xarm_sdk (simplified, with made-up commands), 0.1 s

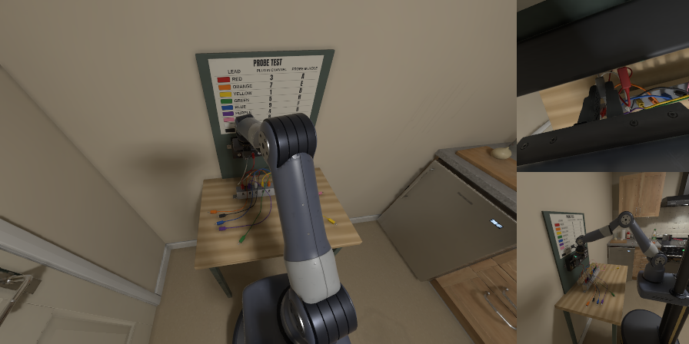R 672 110 1068, 32 0 -95, 1 -100 0, 12. Base. Head -8 45. Camera 21 143 1609, 70 -10 -71, -14 -99 0
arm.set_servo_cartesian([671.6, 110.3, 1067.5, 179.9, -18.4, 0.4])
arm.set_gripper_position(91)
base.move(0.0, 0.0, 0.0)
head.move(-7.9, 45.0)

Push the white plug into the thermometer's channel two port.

arm.set_servo_cartesian([682.7, 110.4, 1069.1, 180.1, -19.5, 0.4])
arm.set_gripper_position(0)
base.move(0.1, 0.0, 0.0)
head.move(-7.9, 45.1)
